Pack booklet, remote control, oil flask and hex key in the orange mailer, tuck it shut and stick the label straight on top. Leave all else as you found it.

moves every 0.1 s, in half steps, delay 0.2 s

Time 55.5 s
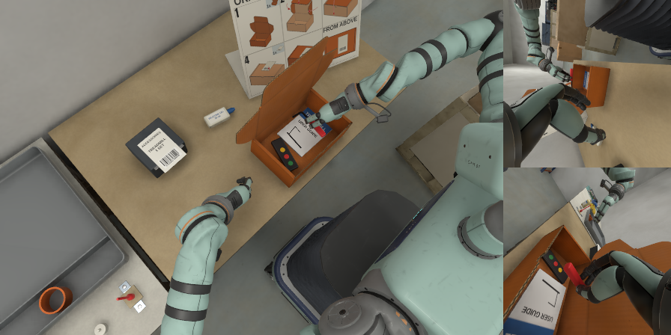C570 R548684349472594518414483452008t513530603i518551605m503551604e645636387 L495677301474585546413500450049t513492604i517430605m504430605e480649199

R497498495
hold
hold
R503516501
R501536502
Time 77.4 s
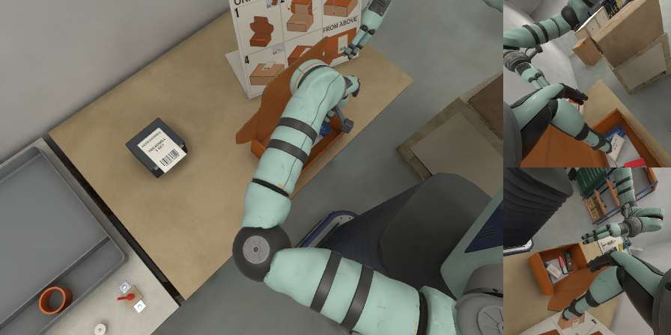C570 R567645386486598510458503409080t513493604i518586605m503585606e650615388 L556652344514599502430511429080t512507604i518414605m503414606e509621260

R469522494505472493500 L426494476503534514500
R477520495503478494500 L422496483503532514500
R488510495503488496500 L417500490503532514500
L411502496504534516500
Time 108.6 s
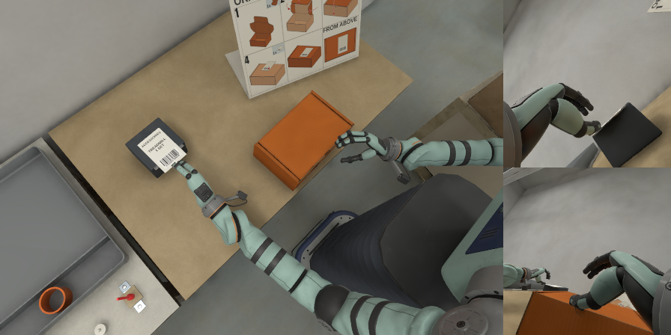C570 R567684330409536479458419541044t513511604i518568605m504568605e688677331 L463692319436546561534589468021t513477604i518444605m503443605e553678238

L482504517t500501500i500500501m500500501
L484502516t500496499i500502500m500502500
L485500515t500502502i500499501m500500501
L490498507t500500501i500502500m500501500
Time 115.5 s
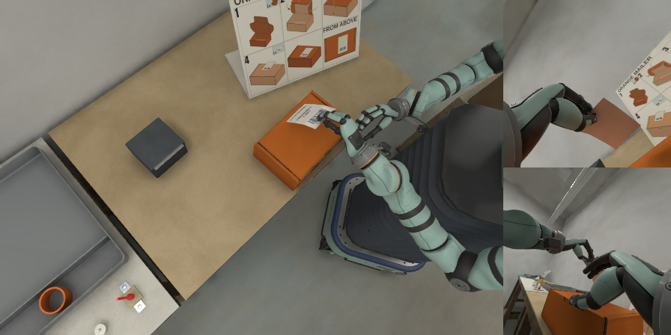C570 R583684344432536437443419515044t513511604i518568605m504568605e688677406 L550664343436547561534588468000t513465603i517457604m504457605e633682256

hold
Lt501487495i500508497m500503499
hold
hold
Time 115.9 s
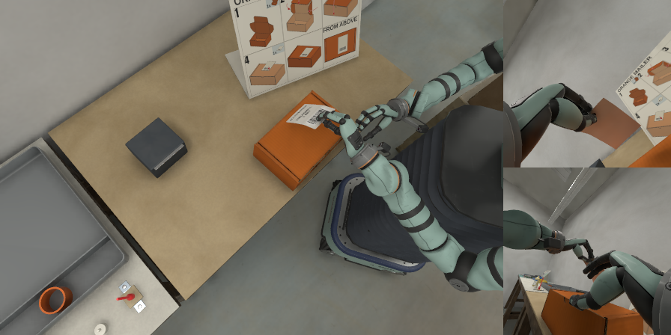C570 R583684345432536437443419515044t513511604i518568605m504568605e688677406 L550664344436547561534588467000t513465603i517457604m504457605e633682256

hold
R493492508509496495500t500499500i500501500m500501500 L501496502
R483484518519492490500 L500496504
R475480525525488487500
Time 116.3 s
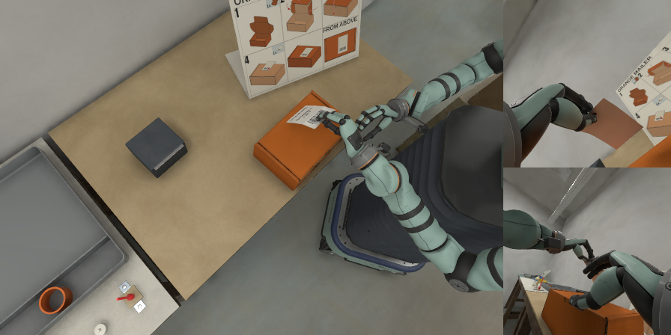C570 R583684345432537437442419514044t513511604i518568605m504568605e687677407 L550664343436547561534588468000t513465603i519457605m504456605e633682256

R470480525528486485500
R470480525530488484500
R472480524530488484500
R472478524530486484500
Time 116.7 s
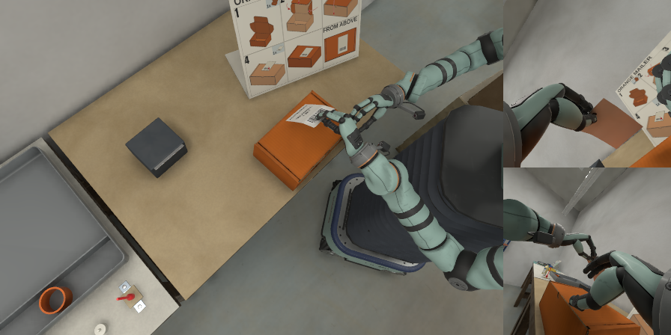C570 R577681351443556440434425493046t513510604i518568605m504568605e679673415 L550664344436547561534588468000t513465603i519457605m504456605e632682257

R472478524529486482500
R472480524529488482500
R472482524530486484500
R471482522530486484500
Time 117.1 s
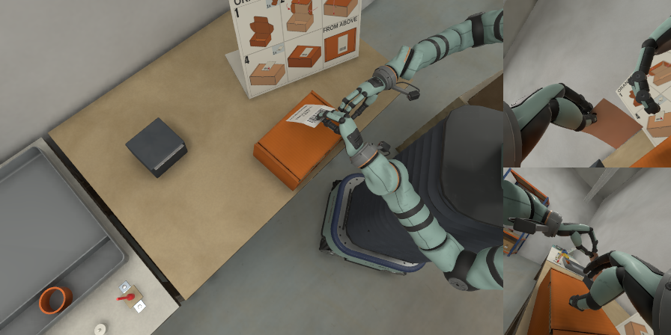C570 R572678356455573449428437473046t513510604i518569605m504569605e669667424 L550664344436547561534588468000t513465603i519457605m504456605e632682257

R471480522530486484500
R473480521530486484500
R473480521530488484500
R471480522530488484500
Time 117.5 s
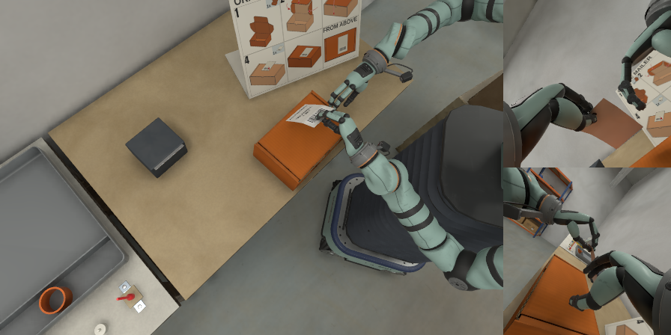C570 R565675362472589465425457451046t513510604i518569605m504569605e650649435 L550664344436547561534588468000t513465603i519457605m504456605e633682257

R471480522529486482500
R471480522529486482500 Lt502488495m500504498
R471482522530486484500
R474484519526488486500
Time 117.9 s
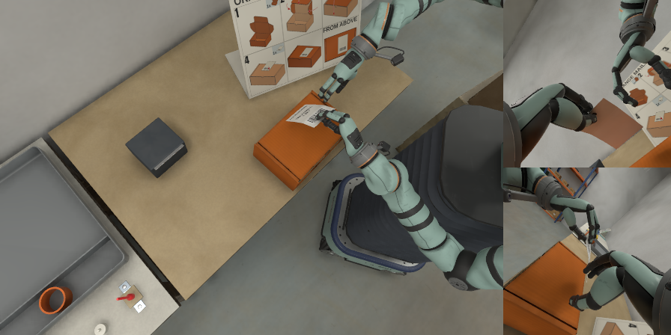C570 R559672368485597482426476437046t513510604i518569605m504569605e639638437 L550664344436547561534588468000t513465603i519457605m504456605e633682257

R479486516523492488500
R489488508514496492500
hold
hold
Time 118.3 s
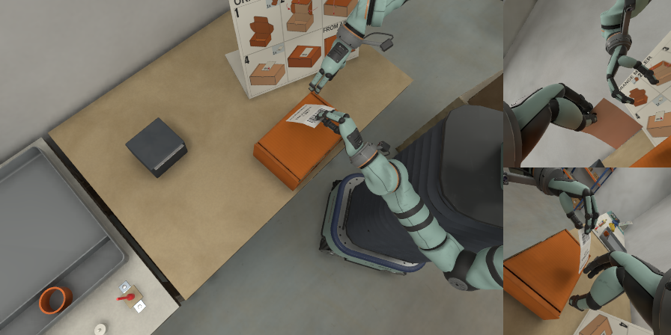C570 R553669373497600502430499428046t513510604i518569605m504569605e628627434 L550664344436547561534588468000t513465603i519457605m503456605e633682257

hold
R502498499
hold
R501498497
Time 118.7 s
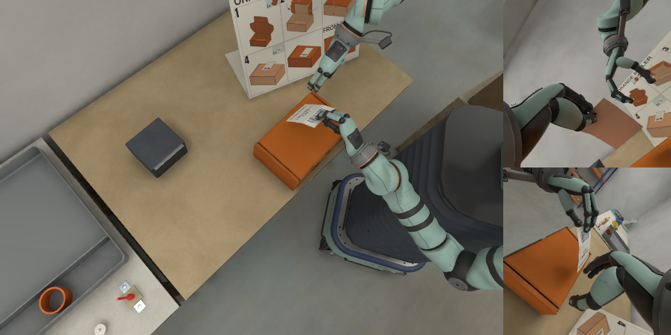C570 R553669374498600503431500428046t513510604i518569605m504569605e628627434 L550664344436547561534588468000t513465603i519457605m503456605e633682257

hold
L501496497
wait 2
R497504490 L502512499499496503500
R490508482 L502528499497494504500
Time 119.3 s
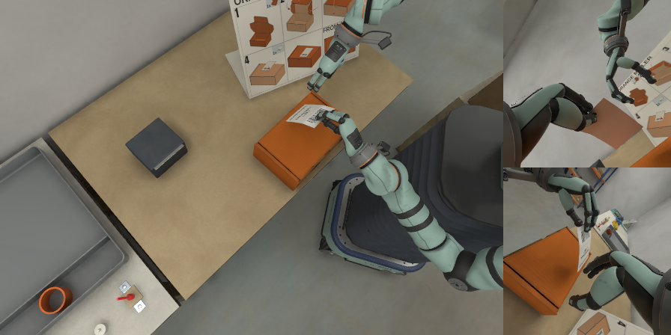C570 R553669373498600503431500428046t513510604i518569605m504569605e628627434 L550664344436547561534588468000t513465603i519457605m503456605e632682257

R489510479 L504534498498494501500
R489512479 L503536496498494501500
R489512479 L501534497
R489510479 L503532496
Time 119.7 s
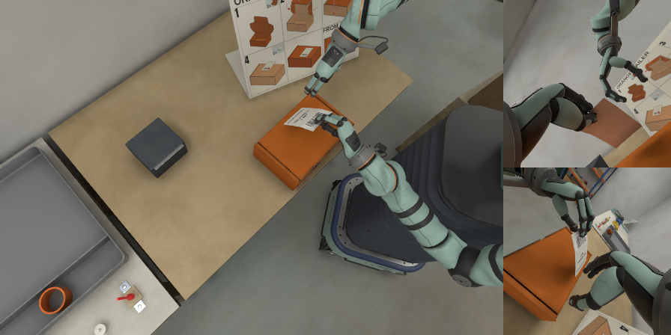C570 R551671371498600502431500428046t513510604i518569605m504569605e625628431 L550669344433547558534588468000t513465603i519457605m503456605e637683259

R490510481 L506532494
R491510480 L510532493
R496504488 L512530489
R500498496 L514528488
